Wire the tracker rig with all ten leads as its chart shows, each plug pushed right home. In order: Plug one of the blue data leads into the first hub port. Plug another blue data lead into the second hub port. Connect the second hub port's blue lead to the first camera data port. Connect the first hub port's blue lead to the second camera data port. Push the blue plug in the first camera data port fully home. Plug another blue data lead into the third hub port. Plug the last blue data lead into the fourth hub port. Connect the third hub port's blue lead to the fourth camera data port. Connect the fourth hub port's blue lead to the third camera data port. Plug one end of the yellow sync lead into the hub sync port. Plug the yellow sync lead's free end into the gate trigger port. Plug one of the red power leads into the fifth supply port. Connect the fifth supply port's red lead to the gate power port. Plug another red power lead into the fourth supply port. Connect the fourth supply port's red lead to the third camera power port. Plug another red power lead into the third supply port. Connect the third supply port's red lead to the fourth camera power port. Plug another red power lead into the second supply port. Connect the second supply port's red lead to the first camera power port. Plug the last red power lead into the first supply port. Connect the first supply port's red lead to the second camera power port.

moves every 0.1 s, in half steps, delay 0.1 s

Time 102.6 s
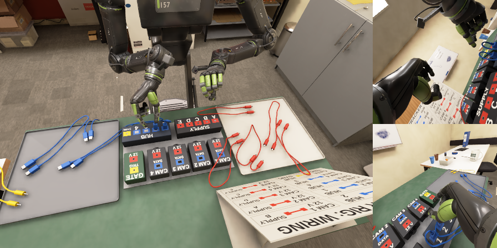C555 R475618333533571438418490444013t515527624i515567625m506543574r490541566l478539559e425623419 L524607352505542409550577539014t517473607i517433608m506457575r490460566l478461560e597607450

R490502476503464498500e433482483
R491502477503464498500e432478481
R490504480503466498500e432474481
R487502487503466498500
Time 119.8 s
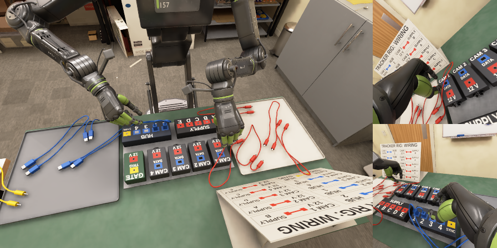C555 R466617338566575506521490403013t515527624i515566625m507544574r490540566l478539559e370576407 L535622321512598488481515597008t515471624i516439625m506457575r490460566l478461560e574603405

Lt500495500i501505500
Lt500495500i500505500
Lt500495500i500505500
Lt500495500i501505500
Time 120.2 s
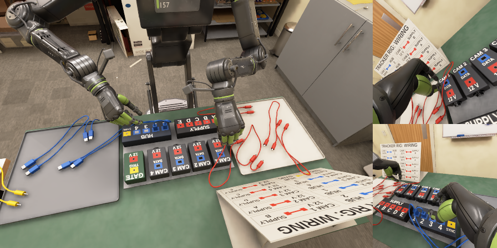C555 R466617338566575506521489403013t515527624i515566625m507544574r490540566l478539559e370576407 L535622321512598488481515597000t515465624i516445626m506457575r490460566l478461560e574603405

Lt500495500
Lt500495500
Lt500497499i500504499
Lt502480492i503521491m500500498r500500498l501500498
